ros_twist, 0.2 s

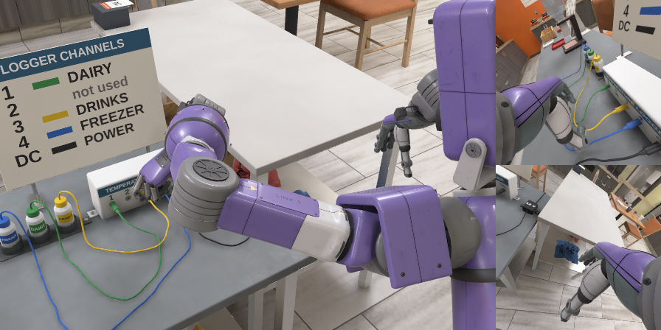R 375 18 191, -12 0 -99, 99 0 -12, 96, tips 15 -12 123, 21 106 124, 4 106 125, -13 107 122. L 497 514 107, 15 0 -99, 30 -95 4, 32, tips 15 -14 108, 16 -79 109, 6 -43 74, -10 -41 66. Base. Camera -419 594 844, 77 -24 -59, -29 -96 1

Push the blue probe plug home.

right_twist: {linear: {x: 0.000, y: 0.000, z: 0.000}, angular: {x: 0.00, y: 0.00, z: 0.00}}
right_gripper: {position: 0.096}
right_thumb: {thumb_x: 0.000, thumb_y: 0.000, thumb_z: 0.000}
right_index: {index_x: 0.000, index_y: 0.000, index_z: 0.000}
right_middle: {middle_x: 0.000, middle_y: 0.000, middle_z: 0.000}
right_ring: {ring_x: 0.000, ring_y: 0.000, ring_z: 0.000}
left_twist: {linear: {x: -0.073, y: -0.023, z: 0.042}, angular: {x: 0.13, y: 0.03, z: -0.06}}
left_gripper: {position: 0.032}
left_thumb: {thumb_x: 0.000, thumb_y: 0.000, thumb_z: 0.000}
left_index: {index_x: 0.000, index_y: 0.000, index_z: 0.000}
left_middle: {middle_x: 0.000, middle_y: 0.000, middle_z: 0.000}
left_ring: {ring_x: 0.000, ring_y: 0.000, ring_z: 0.000}
cmd_vel: {linear: {x: 0.000, y: 0.000}, angular: {z: 0.00}}
